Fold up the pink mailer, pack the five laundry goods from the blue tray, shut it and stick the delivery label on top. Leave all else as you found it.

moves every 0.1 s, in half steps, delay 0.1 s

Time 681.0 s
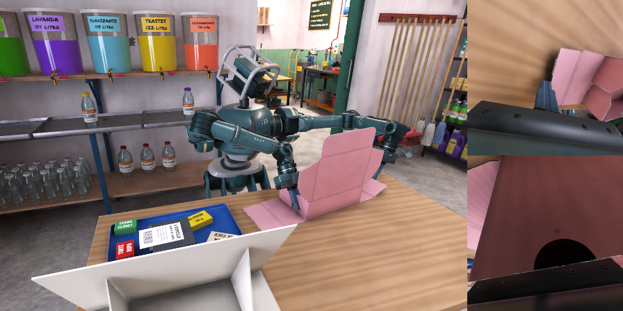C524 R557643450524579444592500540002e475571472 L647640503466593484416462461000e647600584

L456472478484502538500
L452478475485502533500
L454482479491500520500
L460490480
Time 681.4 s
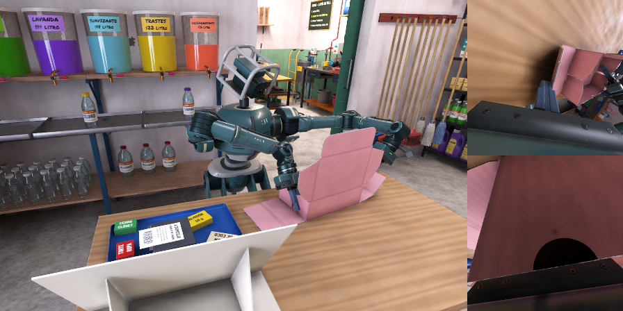C524 R557643450524579444592500539002e475571472 L639635499445580475428440467000e647600585

L473502486499500503500
L478516488
L483534492
L489546493
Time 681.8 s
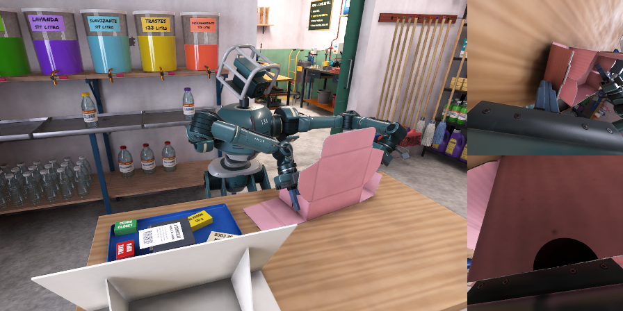C524 R557643450524579444592500539002e475571472 L634635497444579474429438467000e647600585

L490552495502500496500
L489548493505500490500
L489530493
L489510493
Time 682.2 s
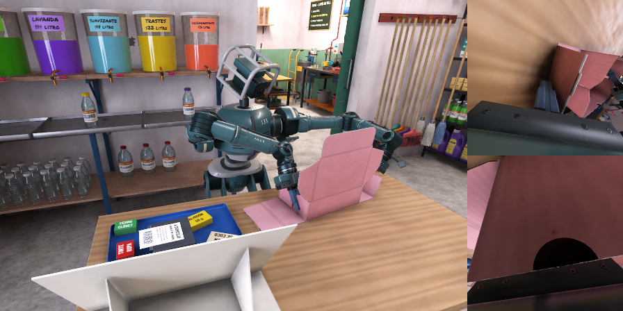C524 R557643450524579444592500539002e475571472 L632645497448582475426442465000e647602585

L487494494
Re504504500 L487482494e501490494
L483468492
L478460490500502500514
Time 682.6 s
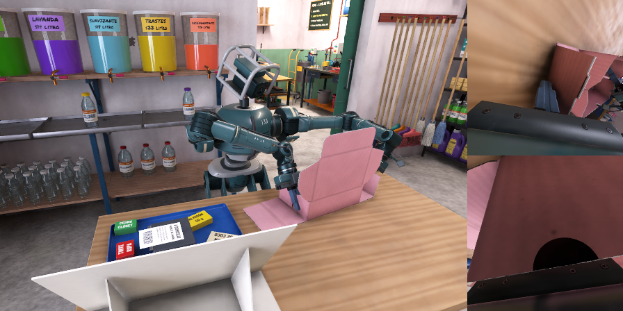C524 R557643450524579444592500539002e475571472 L631642496448582475426443465000e647601584

L471456487497498499500
L466454483491494496528
L465460477481488493500
L465468474475482490523
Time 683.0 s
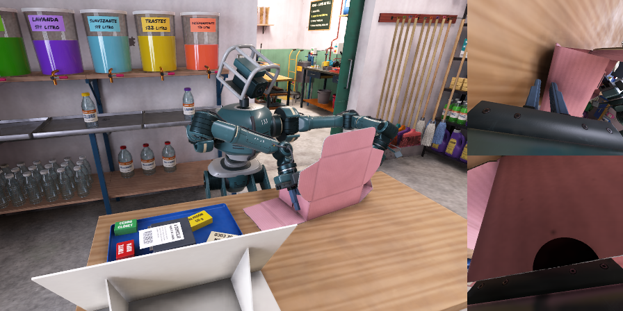C524 R558643450524579444592500540002e475571472 L625633493451582470425443466023e647599584

L471478471472478489500
L476486468471478487519
L480494468471478487500
L480498468474478488513
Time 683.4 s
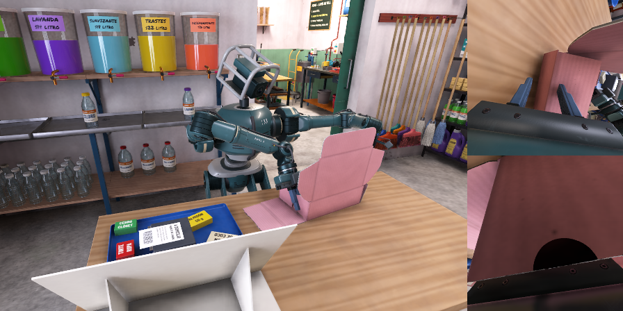C524 R557643450523579444592500539002e476571472 L619628487465577447425443466055e646600590

L476500465484486493500
L470500462495496496500
L467498462508500486500
L469496465514498473500
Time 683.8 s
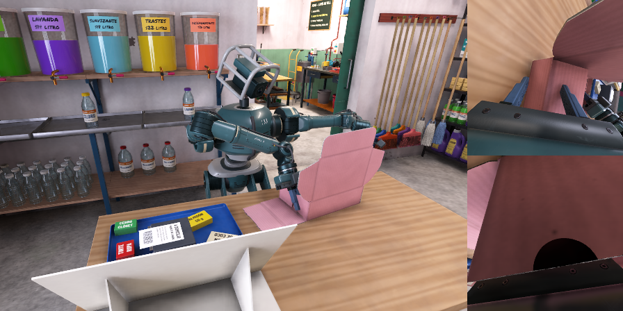C524 R557643450523579444592500539002e476571472 L614628481473574438425444466063e646600589

L477500470516498465500
L489508478516500462500e498470428
L496516486518500463500
L501520490518500463500
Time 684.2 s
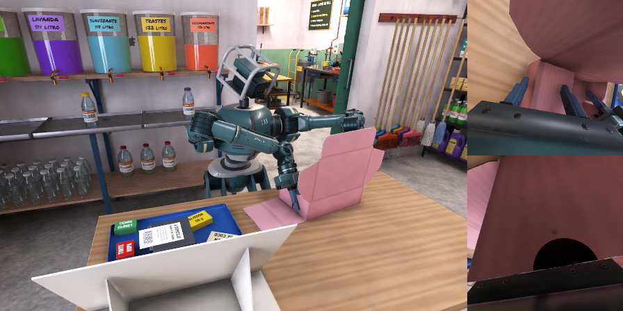C524 R557643450523579444592500539002e476571472 L610628475494584447414469461064e647595573

L504526491519500462500
L505530492519498465500
L503524493512498478500
hold
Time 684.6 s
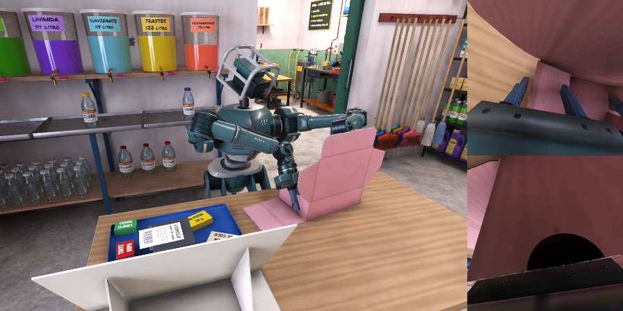C524 R557643450523579444592500539002e476571472 L610632474515589457409495458064e645591561

hold
L503506501502500499500
L503508501502500499495
L501524502505498492500
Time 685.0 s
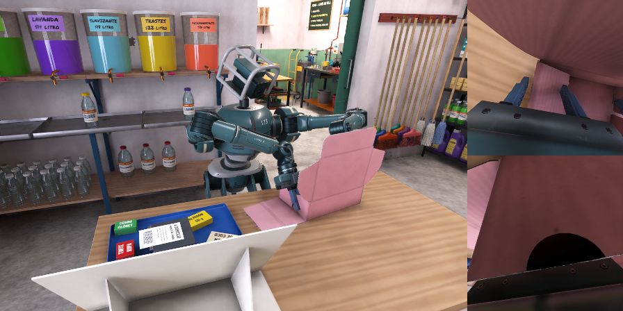C524 R557643450523579444592500539002e476571472 L610632474517589457409497458064e645590559

L502540503508496486484
L510548505509498488500
L517546508506500494484
L524538509
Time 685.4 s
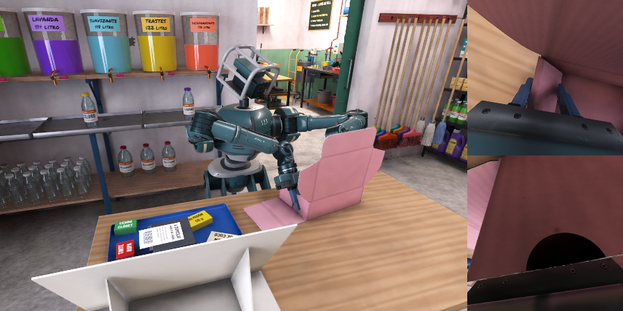C524 R558643450523579444592500539002e476571472 L611638475524589461410505457044e644591556

L526524508502500499485
L522512505
R503510501499498498516 L513504502502498499488
R502500499 L504502500
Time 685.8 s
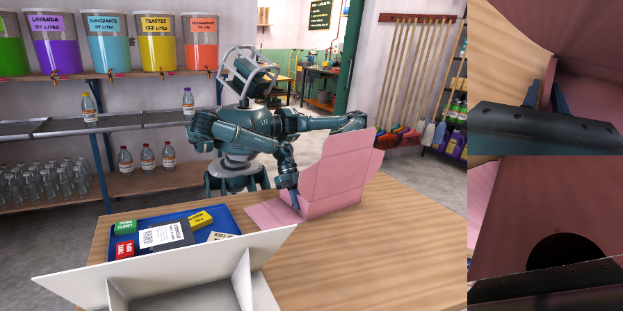C524 R558643450524579444592500539004e476571472 L615642476525589461410506457020e645594559

R498490497
R498488497 L500504500
L500508500
L500520500
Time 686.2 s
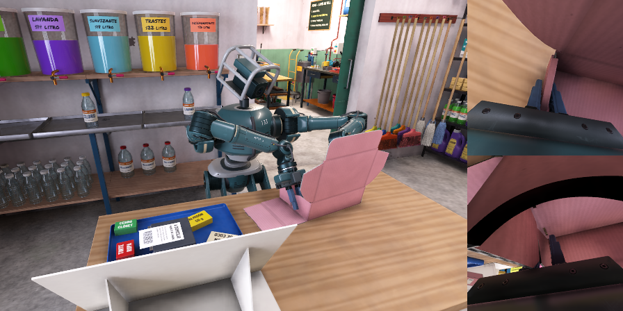C524 R558641450524579444592500540018e475571472 L615642476525589462410506456015e645594559

L500532500
L500528500
L501526502
hold
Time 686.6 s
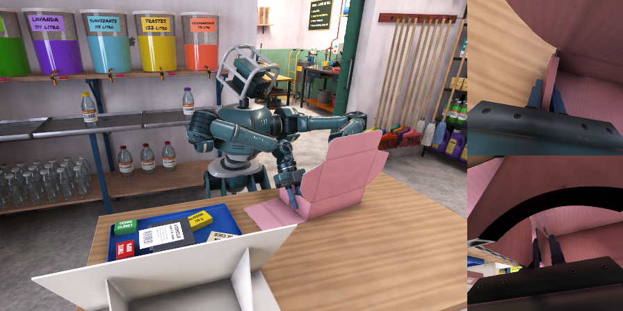C524 R557641450525579443592500540018e475571472 L615644476525589462410506456015e645594559

hold
R502500499
hold
L502524499498500497503
L502534499
L502542499
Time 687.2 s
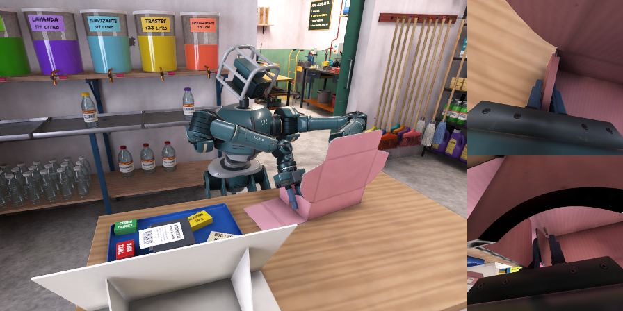C524 R557641450525579443592500540018e475571472 L615644476524589462410506456018e645594559

L503542501
L503542501
L503540501498500497500
L503540498e500502500
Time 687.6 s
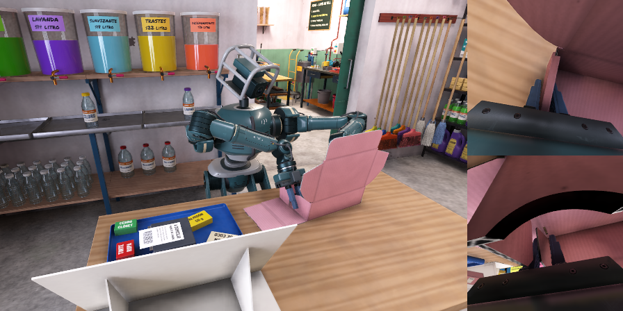C524 R557641450525579443592500540018e475571472 L615644476524590463410506457018e645595559

Le501502502
hold
hold
L503508498497500495503
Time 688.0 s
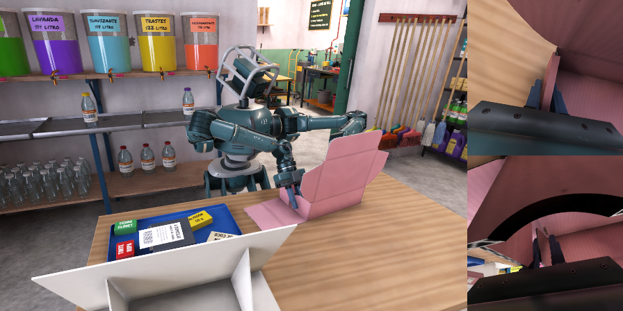C524 R557641450525579443592500540018e475571472 L615645476523590463410505457018e645593559

L503482498
L502478496
L501486497493500497493
L500500500496500498500
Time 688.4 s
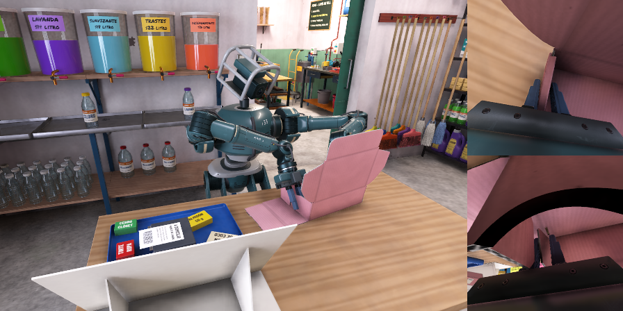C524 R558641450525579444592500540018e475571472 L615642476524590463410506457021e645593559

L499506498
L500508500
L500510500
L501526502
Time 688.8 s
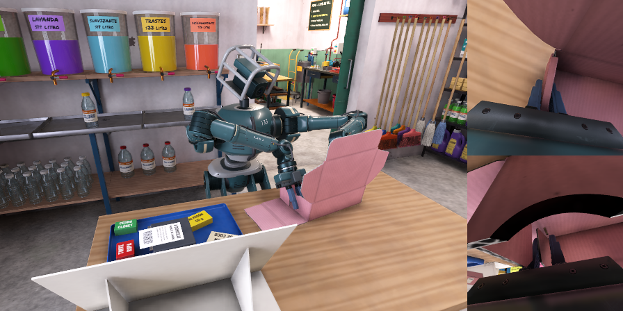C524 R558641450525579444592500540018e475571472 L615642476525589462410506457014e645593559

L500540500
L501542502
hold
hold
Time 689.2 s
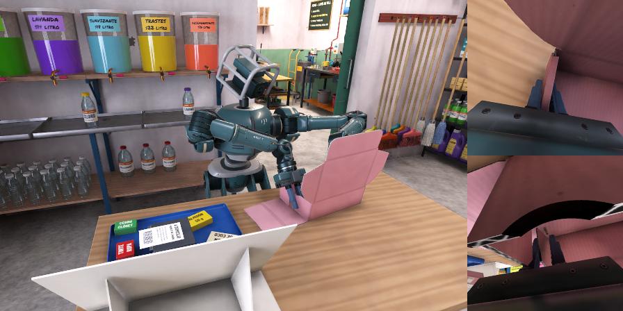C524 R557640450525579443592500540018e475571472 L615644476524589461410506457015e645594559

hold
L502508499498500497506
L502484499
L503480498
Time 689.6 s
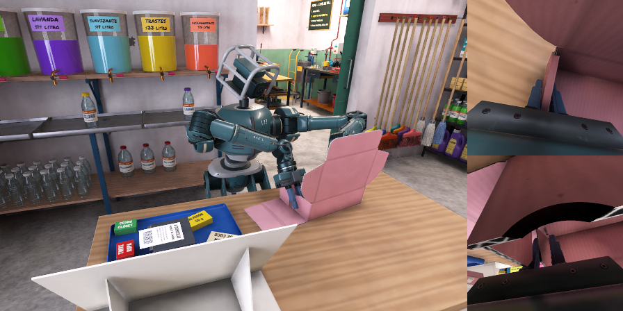C524 R557641450525579444592500540018e475571472 L615644477523590463410506457015e645594559

L502486499495500496493
L502498499
L499504498
L500508500
